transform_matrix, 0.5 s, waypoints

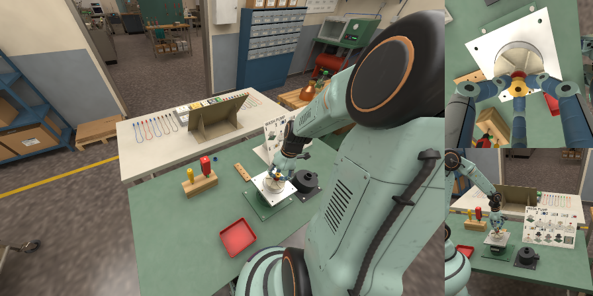R 326 -172 224, 0 0 -100, -76 65 -1, 20, tips 0 -19 146, 16 8 146, -15 9 145. Base. Camera 45 185 790, 66 -22 -72, -31 -95 0
matrix: -0.650 -0.760 0.003 0.326 -0.760 0.650 -0.005 -0.172 0.002 -0.005 -1.000 0.224; gripper: 0.020; thumb: 0.000 -0.019 0.146; index: 0.016 0.008 0.146; middle: -0.015 0.009 0.145
base: 0.000 0.000 0.000

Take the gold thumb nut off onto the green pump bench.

matrix: -0.814 -0.582 0.004 0.371 -0.582 0.813 -0.008 -0.105 0.001 -0.009 -1.000 0.241; gripper: 0.005; thumb: 0.000 -0.001 0.138; index: -0.001 -0.007 0.134; middle: 0.000 -0.003 0.135
